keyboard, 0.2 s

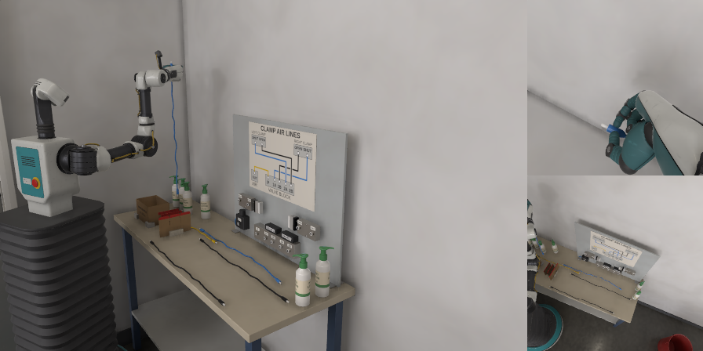R -451 11 2142, -37 -18 91, 93 0 38, 1, tips 17 35 107, 18 57 109, 6 45 63, -10 43 56, -22 42 51. Base. Camera 809, 0 26 97, 100 0 0

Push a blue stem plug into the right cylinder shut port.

> x1
